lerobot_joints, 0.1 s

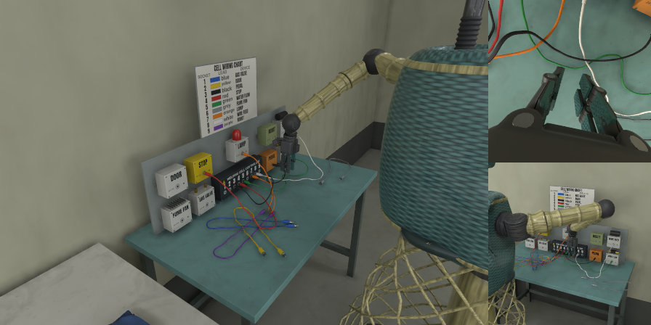R joints 104 49 49 109 -95 -56 57, 696 -269 126, 7 0 -100, 4 -100 0, 30. Torso joints 755. Base. Camera -26 972 775, 57 -71 -40, -79 -61 -3
{"j1.pos": 104.1, "j2.pos": 48.6, "j3.pos": 49.1, "j4.pos": 109.1, "j5.pos": -94.6, "j6.pos": -56.5, "j7.pos": 57.2, "grip.pos": 27, "t1.pos": 755.4, "forward.pos": 0.0, "left.pos": 0.0, "turn_left.pos": 0.0}

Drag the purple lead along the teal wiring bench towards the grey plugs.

{"j1.pos": 103.8, "j2.pos": 44.0, "j3.pos": 50.3, "j4.pos": 111.5, "j5.pos": -92.3, "j6.pos": -57.8, "j7.pos": 60.9, "grip.pos": 27, "t1.pos": 754.1, "forward.pos": 0.0, "left.pos": 0.0, "turn_left.pos": 0.0}
